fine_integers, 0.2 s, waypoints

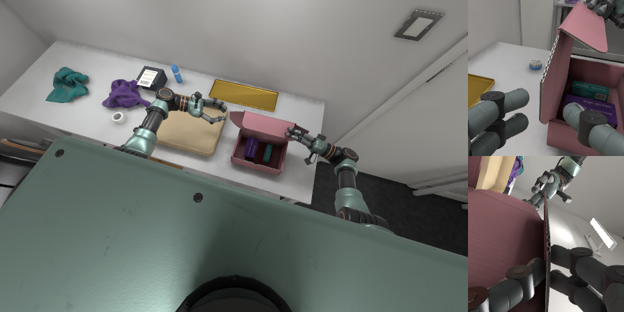R 521 -92 206, 17 98 10, -48 -1 88, 0, tips 0 -7 145, 12 9 147, -12 8 146. L 544 201 186, 25 -91 -34, -96 -26 0, 28, tips 0 23 145, 12 -22 146, -12 -22 146. Base. Head 17 68. Camera 128 18 822, 35 11 -93, 29 -96 0
52132,-9158,20637,-2915,18110,19243,0,0,-687,14471,1151,906,14672,-1151,751,14639,54360,20105,18569,16863,-12862,11835,2788,0,2300,14528,1152,-2182,14614,-1151,-2214,14643,0,0,0,2991,11798

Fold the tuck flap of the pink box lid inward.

52088,-9221,20561,-2704,18309,19343,0,0,56,14119,1152,-168,14187,-1152,56,14346,54385,20083,18555,16862,-12862,11827,2757,0,2306,14522,1151,-2242,14598,-1152,-2227,14637,-18,-6,0,2989,11796
